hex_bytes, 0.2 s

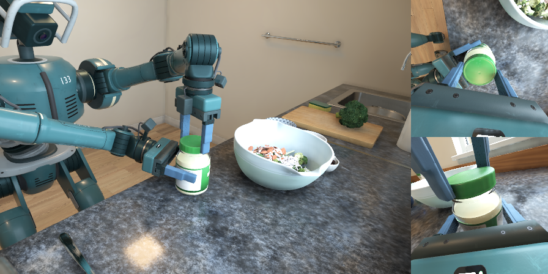R 5 352 585, 96 15 -26, -26 -1 -97, 83. L -5 281 588, 0 100 0, 62 0 -78, 70. Camera 410, 3 41 91, 100 -8 0

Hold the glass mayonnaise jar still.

80080180080080080055A7F97F880380880BD4F749
